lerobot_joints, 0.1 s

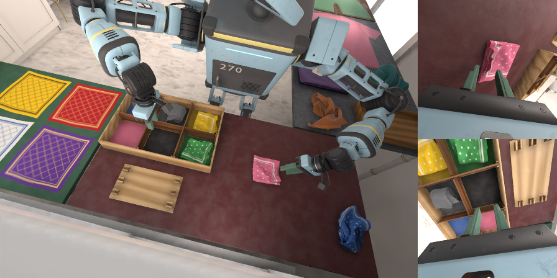R joints 144 59 -122 121 101 -78 -33, 418 -289 202, 1 1 -100, 100 -1 1, 29. L joints 65 73 -64 110 104 -57 -153, 403 286 45, 2 -58 -81, 6 -81 58, 36. Torso joints 444. Base. Camera 785 -43 793, -51 -4 -86, -22 97 9
{"right_j1.pos": 143.6, "right_j2.pos": 59.4, "right_j3.pos": -122.1, "right_j4.pos": 120.9, "right_j5.pos": 101.2, "right_j6.pos": -77.7, "right_j7.pos": -33.4, "right_grip.pos": 26, "left_j1.pos": 64.5, "left_j2.pos": 72.9, "left_j3.pos": -63.7, "left_j4.pos": 110.5, "left_j5.pos": 103.7, "left_j6.pos": -56.8, "left_j7.pos": -153.4, "left_grip.pos": 33, "t1.pos": 443.9, "forward.pos": 0.0, "left.pos": 0.0, "turn_left.pos": 0.0}

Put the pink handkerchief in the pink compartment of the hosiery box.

{"right_j1.pos": 143.6, "right_j2.pos": 59.4, "right_j3.pos": -122.1, "right_j4.pos": 120.9, "right_j5.pos": 101.2, "right_j6.pos": -77.7, "right_j7.pos": -33.4, "right_grip.pos": 26, "left_j1.pos": 69.0, "left_j2.pos": 71.7, "left_j3.pos": -64.4, "left_j4.pos": 114.6, "left_j5.pos": 94.4, "left_j6.pos": -62.7, "left_j7.pos": -142.3, "left_grip.pos": 36, "t1.pos": 443.9, "forward.pos": 0.0, "left.pos": 0.0, "turn_left.pos": 0.0}
